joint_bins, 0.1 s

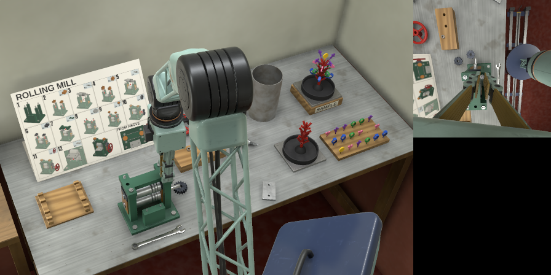R joints 101 17 122 0 41 91, -78 -568 181, 1 0 -100, 21 98 0, 12. Torso joints 33. Base. Camera 411 469 1611, -34 -58 -74, -88 47 4

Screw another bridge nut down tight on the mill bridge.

128 128 128 129 128 158 10 128 128 128 128
